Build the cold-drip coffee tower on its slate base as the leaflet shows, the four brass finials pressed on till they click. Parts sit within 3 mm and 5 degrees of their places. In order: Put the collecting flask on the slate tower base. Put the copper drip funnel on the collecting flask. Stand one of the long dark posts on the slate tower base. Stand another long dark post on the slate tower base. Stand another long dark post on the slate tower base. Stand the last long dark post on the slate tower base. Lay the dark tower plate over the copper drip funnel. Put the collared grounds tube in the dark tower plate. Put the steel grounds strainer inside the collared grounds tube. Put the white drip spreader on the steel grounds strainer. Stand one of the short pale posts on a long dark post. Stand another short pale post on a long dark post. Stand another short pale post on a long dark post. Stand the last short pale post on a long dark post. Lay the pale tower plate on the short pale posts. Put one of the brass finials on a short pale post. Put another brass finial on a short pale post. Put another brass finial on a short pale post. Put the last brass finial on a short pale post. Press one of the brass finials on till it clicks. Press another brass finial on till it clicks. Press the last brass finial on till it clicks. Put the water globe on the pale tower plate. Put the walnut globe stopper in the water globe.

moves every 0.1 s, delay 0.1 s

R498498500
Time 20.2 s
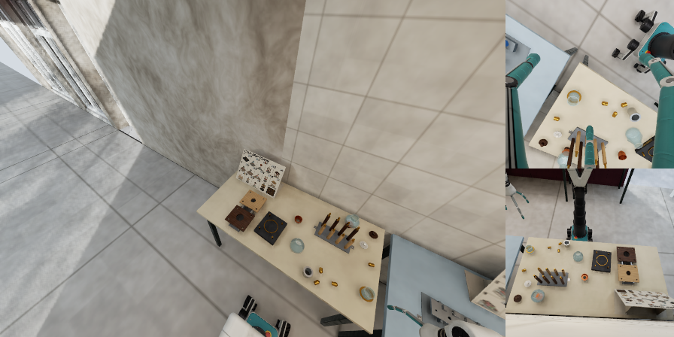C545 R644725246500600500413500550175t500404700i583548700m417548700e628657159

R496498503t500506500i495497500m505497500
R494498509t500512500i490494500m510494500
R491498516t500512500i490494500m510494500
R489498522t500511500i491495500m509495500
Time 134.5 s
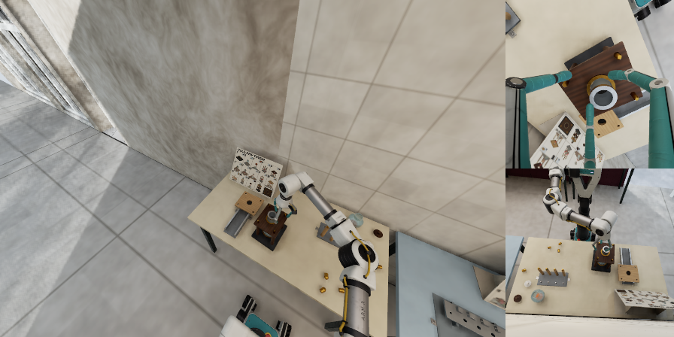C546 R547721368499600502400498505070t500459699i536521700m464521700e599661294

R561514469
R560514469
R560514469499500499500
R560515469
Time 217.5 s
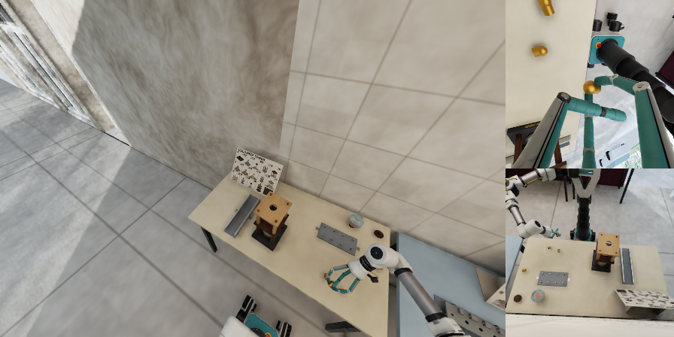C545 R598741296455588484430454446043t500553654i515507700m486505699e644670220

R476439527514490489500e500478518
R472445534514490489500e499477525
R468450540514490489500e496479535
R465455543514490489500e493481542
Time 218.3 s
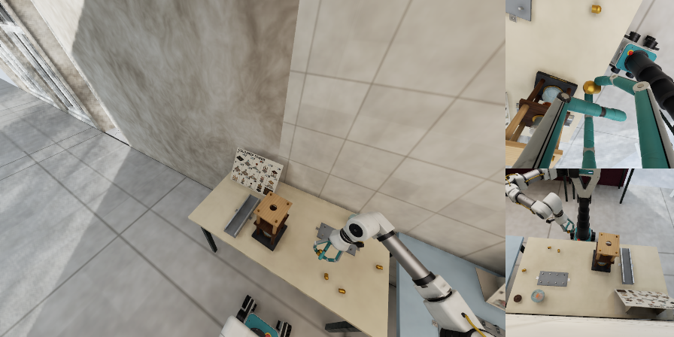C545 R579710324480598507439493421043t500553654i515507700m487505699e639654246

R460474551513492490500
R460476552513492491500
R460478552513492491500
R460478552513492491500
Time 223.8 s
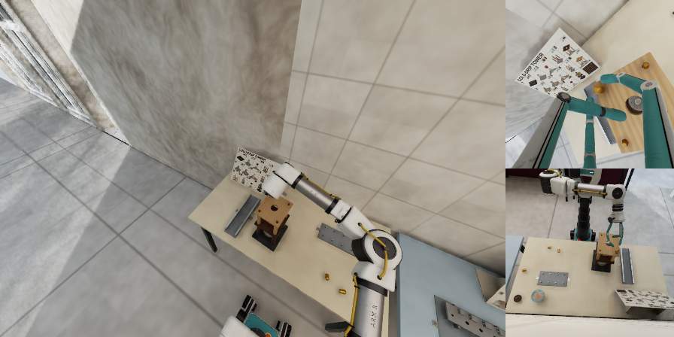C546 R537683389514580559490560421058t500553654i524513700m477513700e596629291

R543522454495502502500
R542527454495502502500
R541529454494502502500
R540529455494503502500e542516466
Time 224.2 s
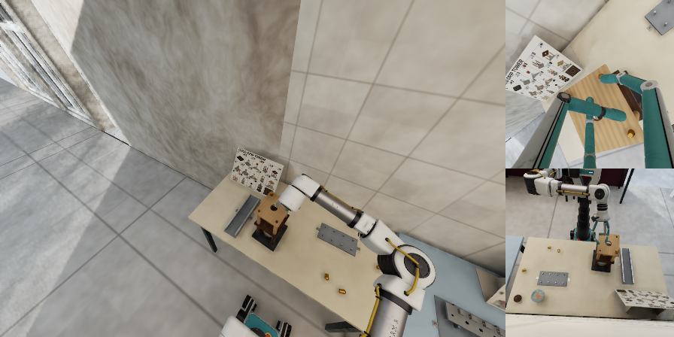C545 R551692373514583554487555418059t500553654i524513700m477513700e612633281

R540529455494503502500e540514463
R540529456495502501500
R540529455495502501500
R540530455494502502500
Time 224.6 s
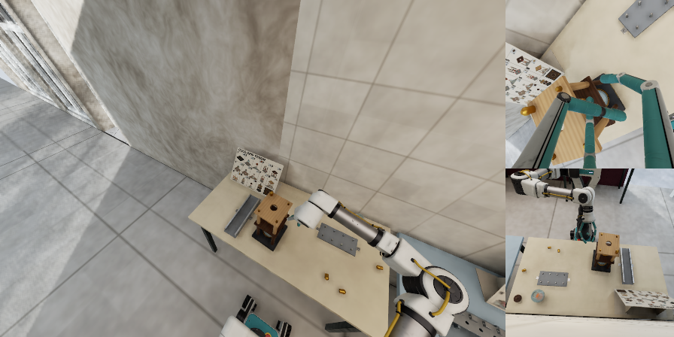C545 R566703358513586549483550415059t500553654i524513700m477513700e626638268

R541529455494502502500
R541529455494502502500
R541530455495503501500
R540530456495503501500e526518445
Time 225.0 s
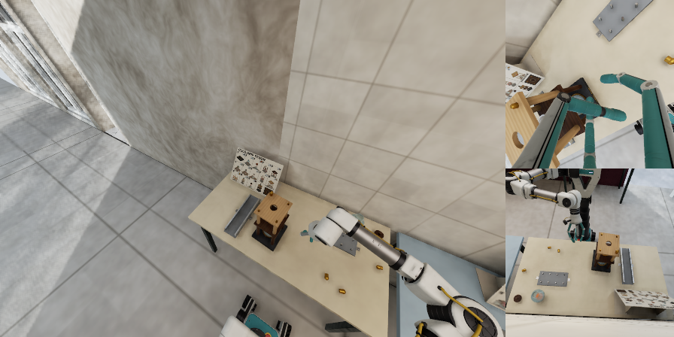C545 R580714342512589543480545413059t500553654i524513700m477513700e637645251

R539532457495502502500e522517444
R539533458495502502500
R538535458494502502500
R537538459494503502500
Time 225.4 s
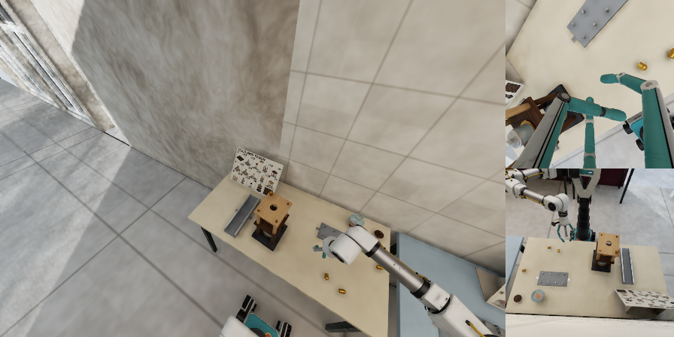C545 R594726327511592538476539411059t500553654i524513700m477513700e643651233

R535541462494503501500
R532546465495502501500
R525552472495502501500e503519469
R519557479495502502500e501519481
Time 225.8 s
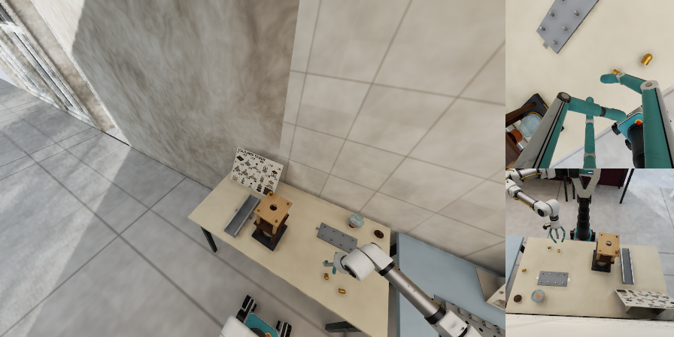C545 R606742315510594531473533409059t500553654i524513700m477513700e645658219

R511562488495503502500e499522498
R505563495495503502500e498524509
R500555499496502501500e498521513
R498543500
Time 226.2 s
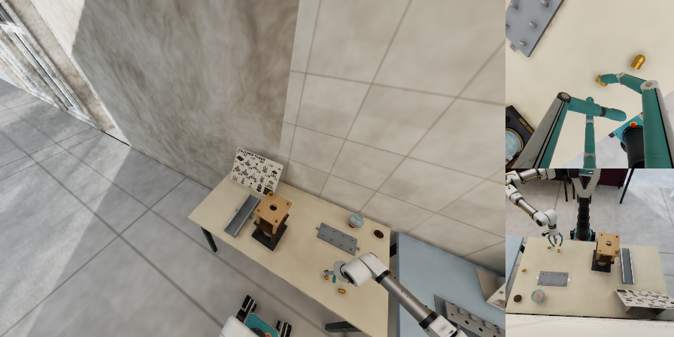C545 R609764312509596525470526408059t500553654i524513700m477513700e645666221

R498525499
R498511499500500500500
hold
hold
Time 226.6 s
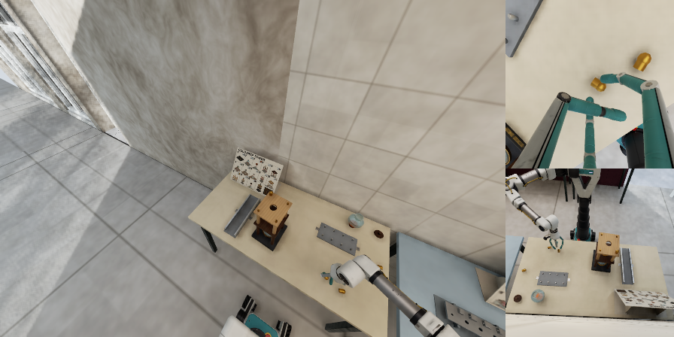C545 R609771312509597524469526408059t500553654i524513700m477513700e645668223

R499498500
hold
hold
hold
R500498500
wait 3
R496508499500499500500
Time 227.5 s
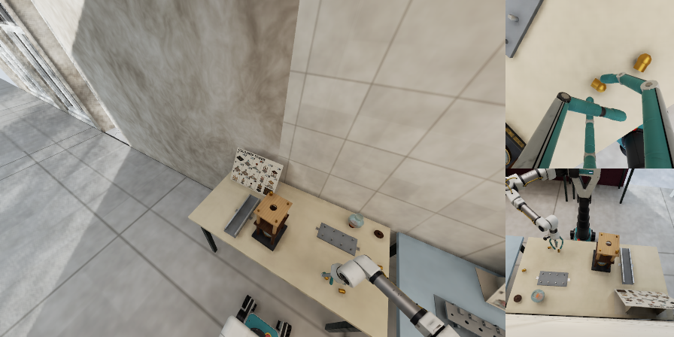C545 R609771312509597524469526408059t500553654i524513700m477513700e645668223

R495519498
R495527498500498500500
R497527499
R497519499
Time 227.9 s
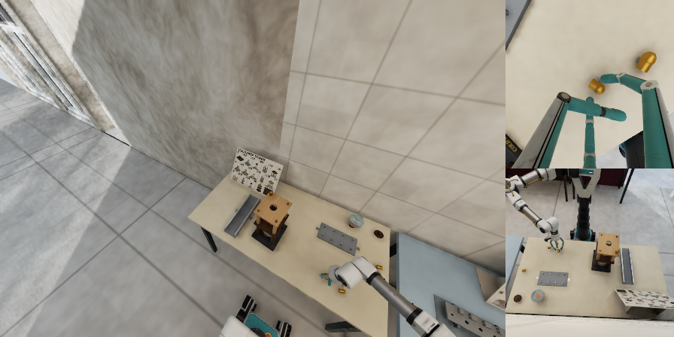C545 R608779311508597524471526408059t500553654i524513700m477513700e644672224

hold
hold
hold
R499498500
Ri492496500m507496500
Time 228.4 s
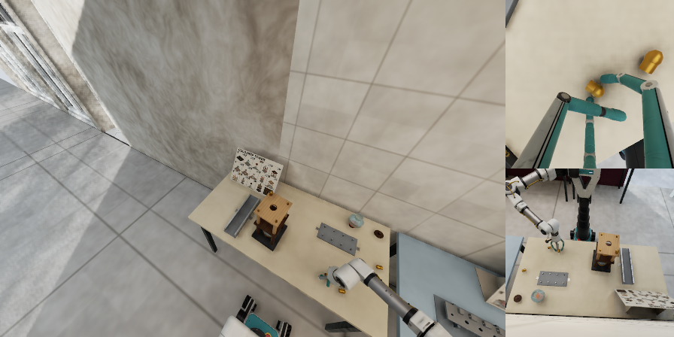C545 R608782311508597525471526408059t500553654i524513700m477513700e644673225

Ri491495499m509495499
Ri491495499m509495499
Ri490494498m509495498
Ri490494498m509495498
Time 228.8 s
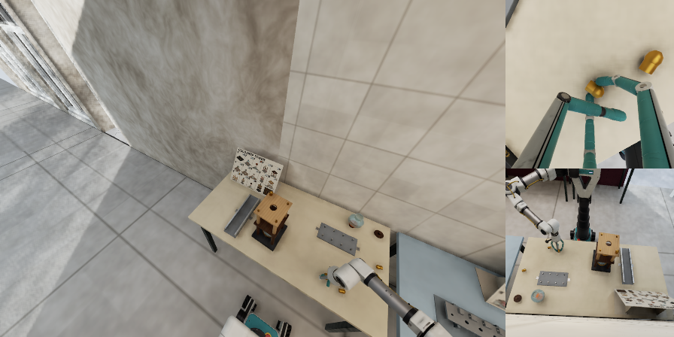C545 R608782311508597525471526408046t500553654i515508699m485508699e644673225

Ri491496498m509496498
Ri492499498m509498498
Ri493501498
hold
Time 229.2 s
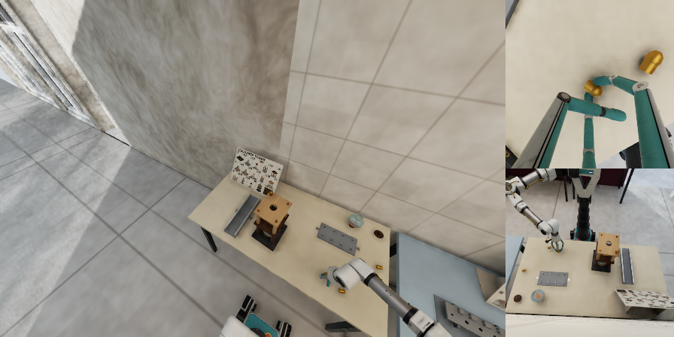C545 R608782312508597525471526408044t500553654i514506699m485506699e644673225

hold
R499485500499503503500
R500470500497505506500e503487492
R501452502494510511500
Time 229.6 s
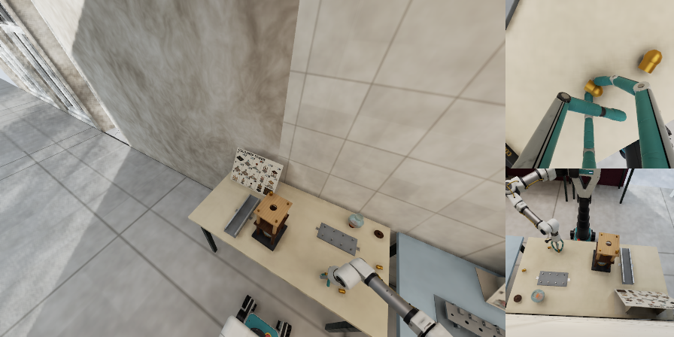C545 R608778311506597523468524408044t500553654i515507699m485506699e644671223

R499441505491513515500
R493435514489516519500
R487436522488517521500
R480440531488517522500
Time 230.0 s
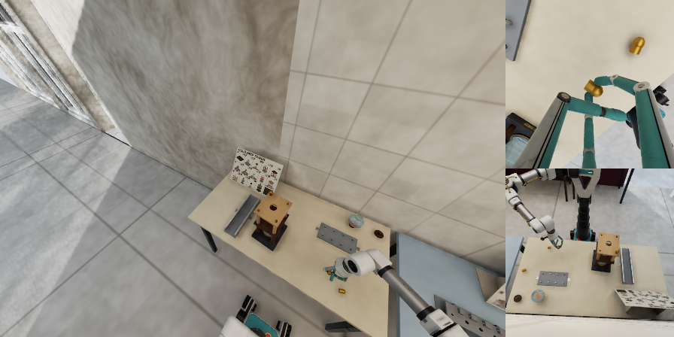C545 R606757315489599512449505414044t500553654i515507699m485506699e644665225

R476445536488517522500e494493537
R473449540488517521500
R471452541489517521500
R469455542489517520500
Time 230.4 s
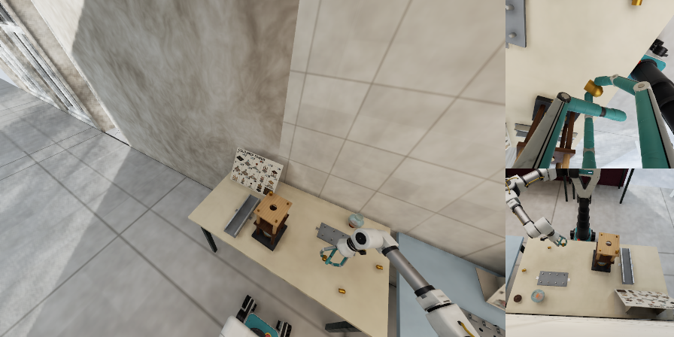C545 R596739327466594503435478427044t500553654i515507699m485506699e642663239

R469456542489517520500
R469457542489517520500
R469458542489516520500
R468458542490516519500
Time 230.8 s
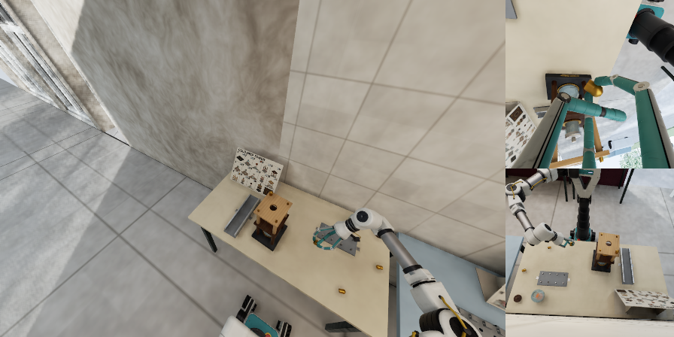C545 R584724341444583499430453446044t500553654i515507699m485506699e636664253

R468459542490516519500
R468459542489517519500
R468459541489517520500
R467459541489517520500
